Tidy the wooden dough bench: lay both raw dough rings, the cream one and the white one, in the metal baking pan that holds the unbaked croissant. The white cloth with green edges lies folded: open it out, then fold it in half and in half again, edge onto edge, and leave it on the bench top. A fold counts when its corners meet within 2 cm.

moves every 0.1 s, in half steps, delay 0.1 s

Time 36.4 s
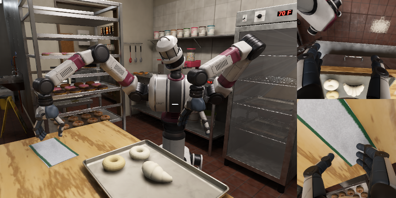C515 R380598464501600501401502486056t500459645i523534647m500533647r477533647e432506515 L552589462500600500559500420126t500576645i523426647m500426647r477426647e621498486

R430500505502516499500t500511498i500492499m500492499r500492499
R449502502500512500500t500502500i500499500m500499500r500499500
R469500501500508500500t500509499i500496500m500497500r500496500
R486500502t500501500i500502500m500503500r500503500
Ri500502500r500502500
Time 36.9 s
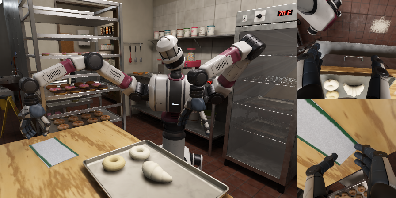C515 R366597464503600501400503497042t500469644i523528647m500529646r477528646e423517513 L552589462500600500559500420126t500576645i523426647m500426647r477426647e620498486

hold
hold
hold
Rt500496502i500505501m500503501r500505501
Rt500485504i500521503m500514503r500523503
Rt500473504i500549496m500529503r500544499
